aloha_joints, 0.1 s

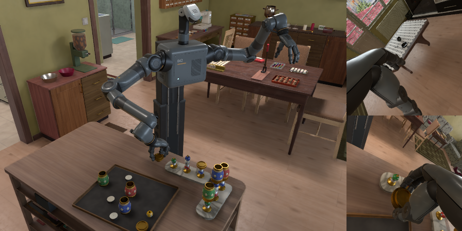R joints 10 70 -18 98 107 -83 -88, 442 -367 161, 0 -1 -100, -20 98 -1, 47, tips 17 15 124, 26 78 125, 6 79 125, -14 43 56. L joints 0 77 47 120 85 -103 20, 423 462 554, 0 0 -100, -100 0 0, 96, tips 17 13 122, 29 -106 123, 6 -107 125, -18 -107 121. Torso joints 784. Camera 1442 -857 1020, -76 43 -49, 49 87 2
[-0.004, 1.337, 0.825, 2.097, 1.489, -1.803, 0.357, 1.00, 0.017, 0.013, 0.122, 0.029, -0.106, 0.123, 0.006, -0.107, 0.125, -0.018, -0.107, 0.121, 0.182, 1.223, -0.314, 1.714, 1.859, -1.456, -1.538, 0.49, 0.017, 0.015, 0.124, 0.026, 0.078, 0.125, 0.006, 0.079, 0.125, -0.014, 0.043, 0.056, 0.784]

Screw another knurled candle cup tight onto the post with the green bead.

[-0.004, 1.337, 0.825, 2.096, 1.489, -1.803, 0.356, 1.00, 0.017, 0.013, 0.122, 0.029, -0.106, 0.123, 0.006, -0.107, 0.125, -0.018, -0.107, 0.121, 0.242, 1.192, -0.359, 1.717, 1.847, -1.546, -1.624, 0.34, 0.018, 0.036, 0.120, 0.026, 0.067, 0.124, 0.006, 0.069, 0.123, -0.013, 0.043, 0.056, 0.784]
